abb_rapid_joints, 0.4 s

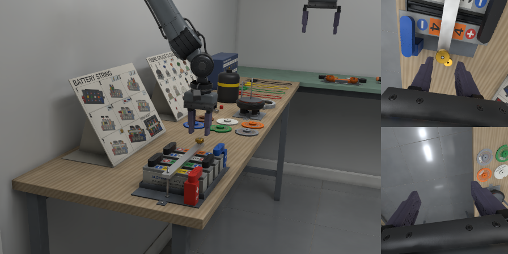R joints 118 -3 -124 118 -47 10 -153, 320 18 423, 0 0 -100, 0 100 0, 94. L joints -27 67 -78 112 21 -41 71, -56 323 116, 0 0 -100, 0 100 0, 42. Torso joints 769. Base. Camera -1301 -91 516, 90 32 -29, 34 -94 3
T_ROB_R: MoveAbsJ [117.9,-3.4,-123.7,118.4,-47.0,9.6,-153.1], vmax, fine, tool0;
T_ROB_R: g_MoveTo 94.0;
T_ROB_L: MoveAbsJ [-26.5,66.9,-77.9,111.5,20.5,-41.2,71.3], vmax, fine, tool0;
T_ROB_L: g_MoveTo 41.6;
Set_torso [768.7];
Set_base [0.0,0.0,0.0];

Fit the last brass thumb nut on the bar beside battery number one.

T_ROB_L: MoveAbsJ [-22.4,65.9,-74.0,106.6,9.9,-38.6,77.3], vmax, fine, tool0;
Set_base [-0.2,0.0,0.0];
